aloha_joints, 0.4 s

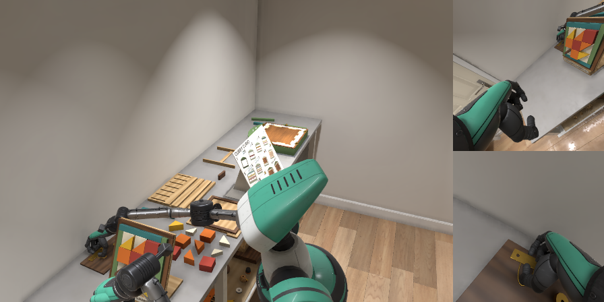R joints 88 35 -66 36 68 -48 32, 780 -380 2, 13 27 -95, 90 -44 0, 10, tips 18 29 107, 18 63 108, 6 44 66, -10 40 59, -21 40 53. L joints 107 52 -44 92 90 -102 6, 529 240 349, 0 0 -100, -82 57 0, 20, tips 17 -22 106, 17 -72 108, 6 -44 74, -10 -40 66, -21 -39 60. Torso joints 158. Base. Camera 320 902 1089, -7 -90 -43, -100 7 0
[1.872, 0.903, -0.771, 1.601, 1.566, -1.772, 0.099, 0.21, 0.017, -0.022, 0.106, 0.017, -0.072, 0.108, 0.006, -0.044, 0.074, -0.010, -0.040, 0.066, -0.021, -0.039, 0.060, 1.532, 0.606, -1.147, 0.626, 1.181, -0.830, 0.553, 0.10, 0.018, 0.029, 0.107, 0.018, 0.063, 0.108, 0.006, 0.044, 0.066, -0.010, 0.040, 0.059, -0.021, 0.040, 0.053, 0.158, 0.000, 0.000, 0.000]

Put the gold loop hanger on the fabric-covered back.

[1.872, 0.903, -0.771, 1.600, 1.566, -1.773, 0.099, 0.21, 0.017, -0.022, 0.106, 0.017, -0.072, 0.107, 0.006, -0.044, 0.074, -0.011, -0.040, 0.066, -0.021, -0.039, 0.059, 1.539, 0.612, -1.147, 0.640, 1.175, -0.842, 0.563, 0.00, 0.018, 0.031, 0.105, 0.019, 0.058, 0.106, 0.006, 0.045, 0.065, -0.010, 0.042, 0.058, -0.021, 0.040, 0.053, 0.158, 0.000, 0.000, 0.000]
